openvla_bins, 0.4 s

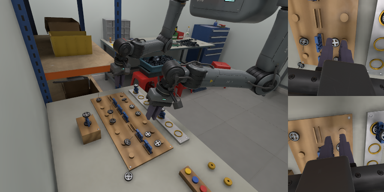R -139 -69 827, -18 76 62, 80 -25 54, 16. L 30 84 624, -34 80 49, 89 11 44, 16. Base. Camera 481, 9 -84 -53

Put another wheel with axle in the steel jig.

71 143 98 109 143 123 43 96 153 88 119 128 173 43 128 128 128
